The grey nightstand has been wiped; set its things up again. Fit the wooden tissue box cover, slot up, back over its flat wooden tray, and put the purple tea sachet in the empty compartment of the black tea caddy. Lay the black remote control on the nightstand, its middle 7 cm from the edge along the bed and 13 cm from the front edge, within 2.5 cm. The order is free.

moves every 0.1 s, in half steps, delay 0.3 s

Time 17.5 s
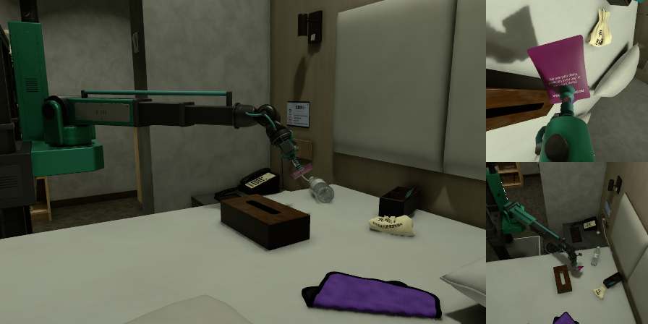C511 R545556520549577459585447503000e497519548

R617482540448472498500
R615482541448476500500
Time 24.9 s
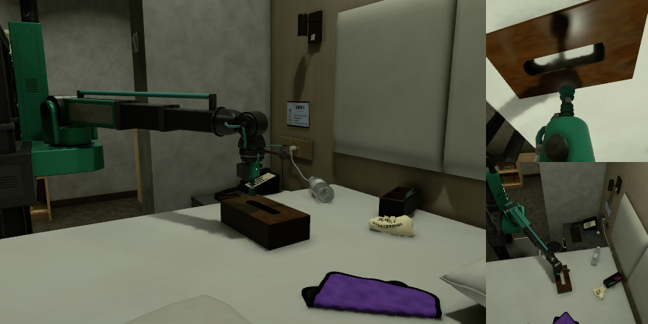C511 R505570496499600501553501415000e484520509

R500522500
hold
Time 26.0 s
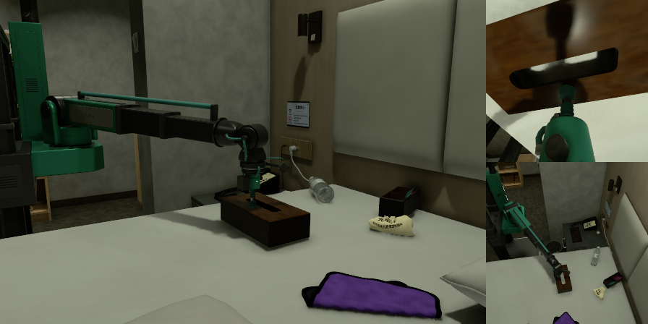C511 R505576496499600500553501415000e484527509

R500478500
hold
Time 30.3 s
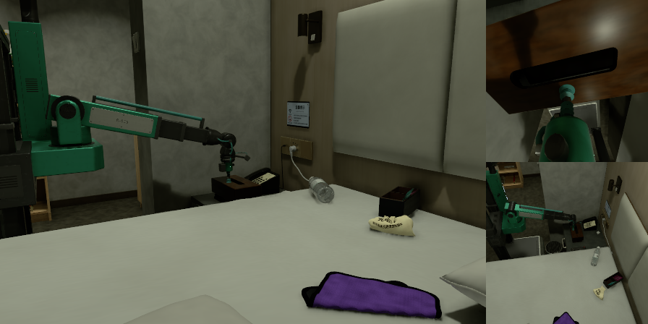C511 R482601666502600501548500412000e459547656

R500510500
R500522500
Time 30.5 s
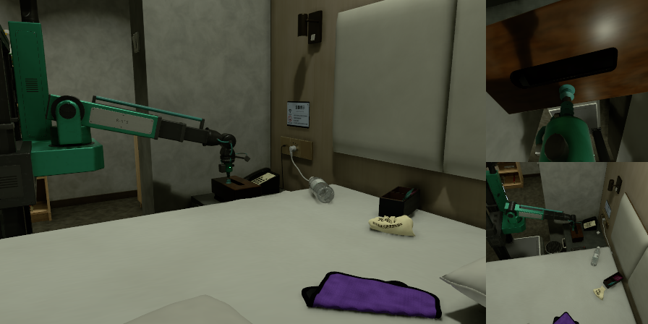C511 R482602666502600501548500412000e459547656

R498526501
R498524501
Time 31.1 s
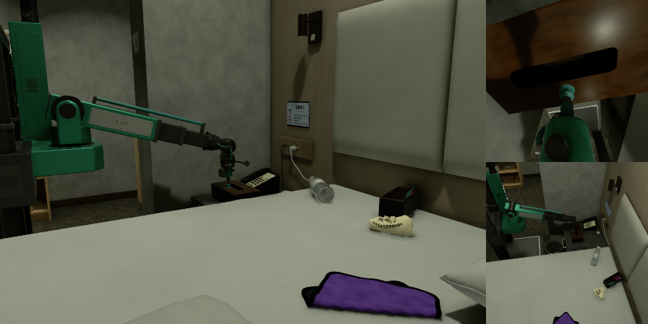C511 R482608666502600501548500412000e459552656

hold
hold
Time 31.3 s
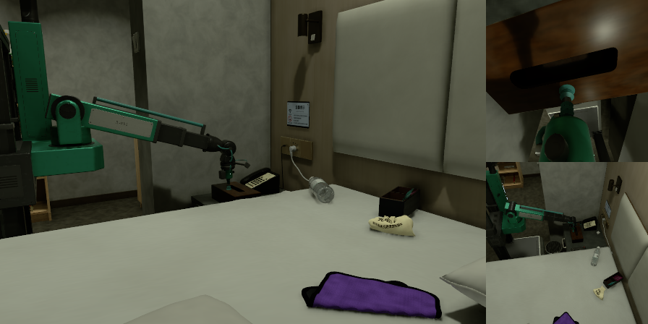C511 R482609666502600501548500412000e459554656

hold
hold
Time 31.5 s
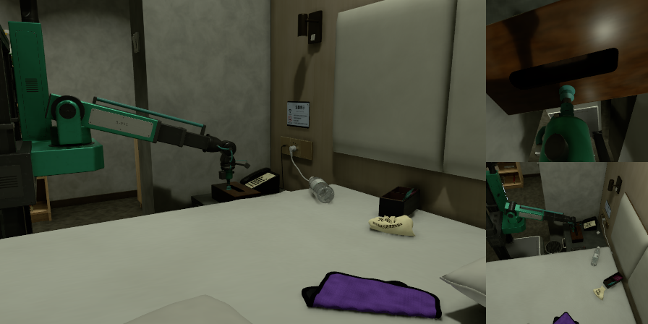C511 R482610666502600501548500412040e459554656

hold
R500488500
R500472500
R498452499
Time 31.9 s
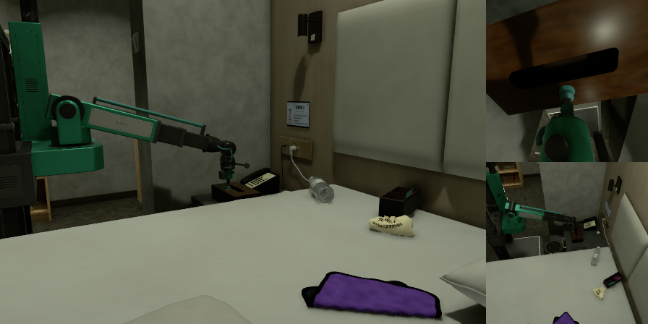C511 R482610666502600501548500412040e459554656

R491438496
R480424489
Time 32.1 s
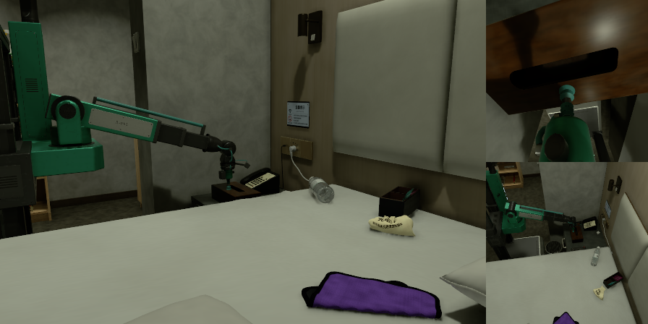C511 R482609666502600501548500412040e459554656

R471416485
R469424484
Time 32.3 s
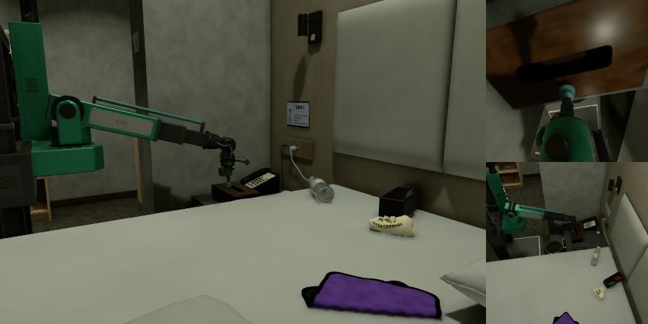C511 R482604666502600501548500412040e458550656

R473436485
R480452489
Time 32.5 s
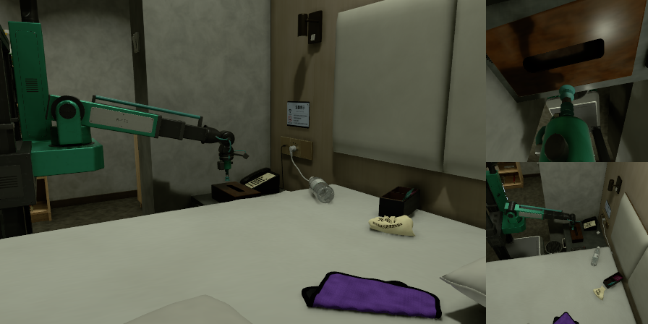C511 R480596665502600501548500412040e456543655

R485468492
R493484496
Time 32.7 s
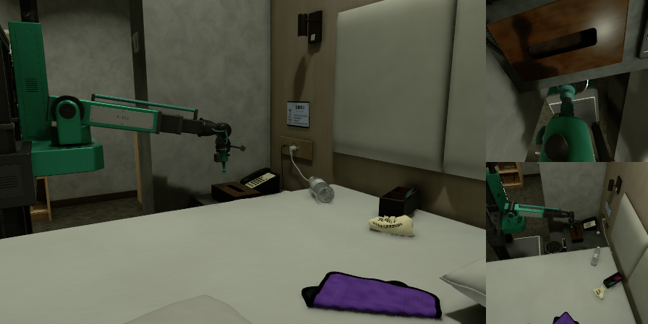C511 R476587663502600501548500412040e452535653

hold
hold
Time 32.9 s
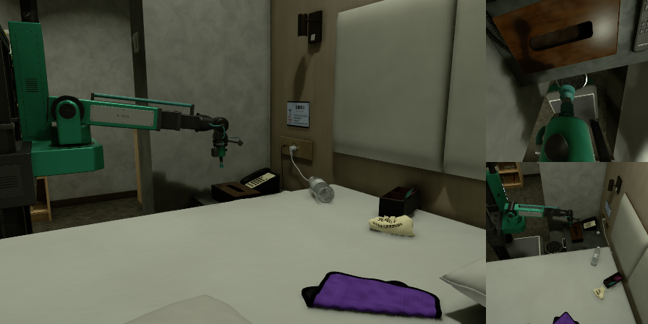C511 R474582662502600501548500412040e450530652

hold
hold
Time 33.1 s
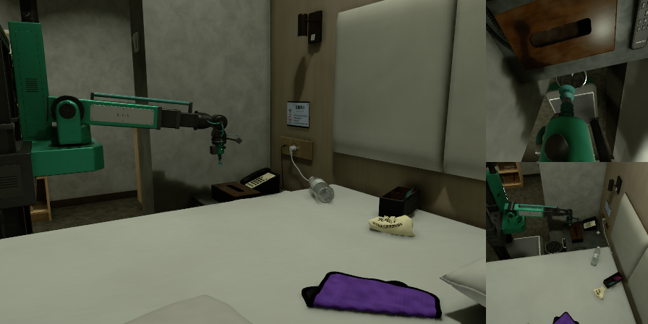C511 R473580661502600501548500412040e449529651

hold
hold
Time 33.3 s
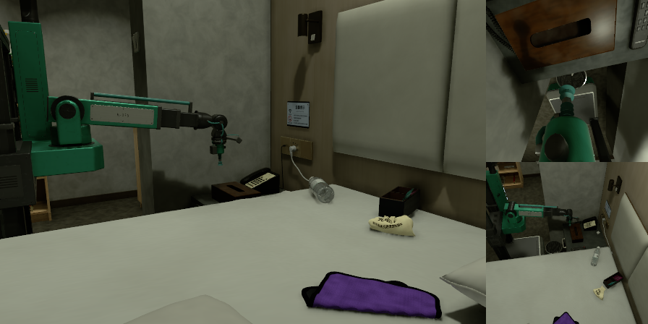C511 R473580661502600501548500412040e449529651

hold
hold
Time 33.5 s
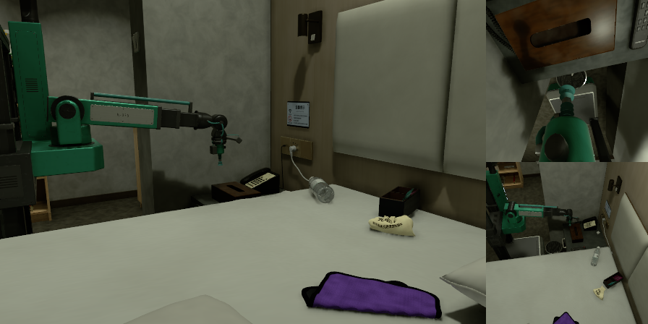C511 R473580661502600501548500412040e449529651

hold
hold
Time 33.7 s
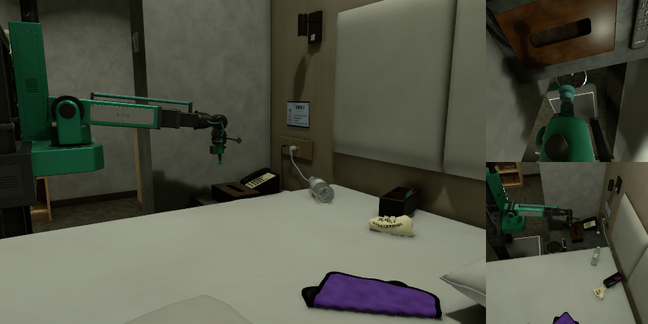C511 R473580661502600501548500412040e449529651

hold
hold
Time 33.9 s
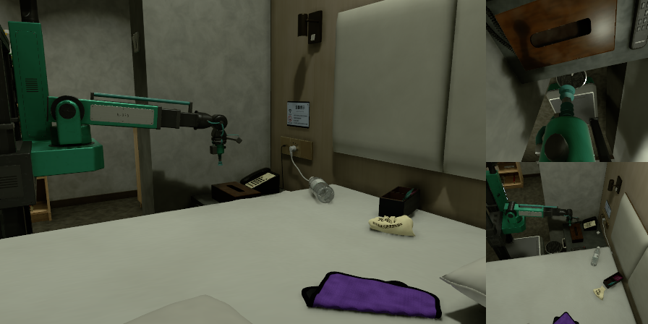C511 R473580661502600501548500412040e449529651

done
